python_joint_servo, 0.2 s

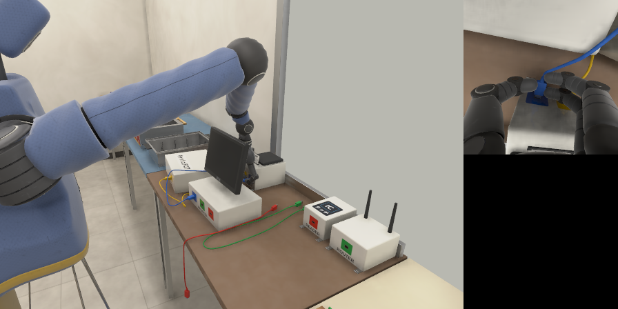R joints 111 4 -127 85 -54 21 75, 837 85 41, 3 2 -100, -11 99 2, 10, tips 0 -17 158, 15 15 159, -15 17 160. Torso joints 636. Base. Camera 159 -929 658, 48 80 -37, 86 -52 0
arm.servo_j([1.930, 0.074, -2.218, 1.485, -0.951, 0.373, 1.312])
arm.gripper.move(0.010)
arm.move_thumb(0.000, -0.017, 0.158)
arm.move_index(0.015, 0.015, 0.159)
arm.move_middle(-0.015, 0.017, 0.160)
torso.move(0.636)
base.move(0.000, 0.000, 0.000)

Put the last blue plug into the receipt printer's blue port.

arm.servo_j([1.927, 0.071, -2.220, 1.475, -0.951, 0.375, 1.306])
arm.gripper.move(0.000)
arm.move_thumb(0.000, -0.010, 0.154)
arm.move_index(0.015, 0.010, 0.157)
arm.move_middle(-0.015, 0.010, 0.157)
